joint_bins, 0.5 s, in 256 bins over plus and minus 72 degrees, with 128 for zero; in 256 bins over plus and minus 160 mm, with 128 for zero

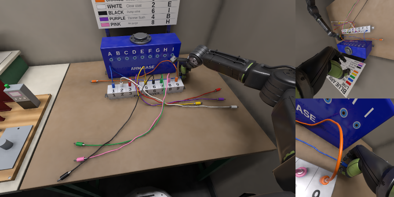R joints 82 40 -92 66 63 -50 41, 669 -286 15, 0 -1 -100, 100 -6 0, 14, tips 15 26 124, 15 67 125, 6 44 74, -10 40 66, -21 39 60. L joints 119 12 -52 28 82 -102 -119, 632 164 481, 80 1 -59, 38 75 53, 14, tips 15 -26 124, 15 -67 125, 7 -44 74, -10 -40 66, -21 -40 59. Torso joints 390. Base. Head -8 49. Camera 101 -12 506, 65 -9 -75, -14 -99 0

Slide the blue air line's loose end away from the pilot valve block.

128 128 128 128 128 128 128 17 128 133 128 128 124 128 128 128 128 128 128 128 128 128 128 128 128 128 128 128 128 128 38 128 128 128 128 128 128 128 128 128 128 128 128 128 128 128 128 128 128 128 128 128
